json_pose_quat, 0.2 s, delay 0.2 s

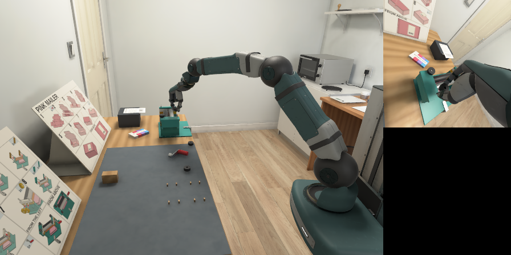R 589 -463 147, 1 -1 -100, 74 -68 2, 9, tips 16 31 124, 16 64 125, 7 45 62. Base. Camera 444 652 527, 6 -92 -39, -100 -7 1
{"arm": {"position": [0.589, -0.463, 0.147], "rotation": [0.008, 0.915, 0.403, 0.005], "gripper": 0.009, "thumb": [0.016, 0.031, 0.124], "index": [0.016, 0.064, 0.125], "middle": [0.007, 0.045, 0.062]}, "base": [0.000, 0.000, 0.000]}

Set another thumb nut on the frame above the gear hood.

{"arm": {"position": [0.587, -0.466, 0.136], "rotation": [0.012, 0.915, 0.402, 0.005], "gripper": 0.000, "thumb": [0.018, 0.047, 0.119], "index": [0.018, 0.048, 0.120]}}
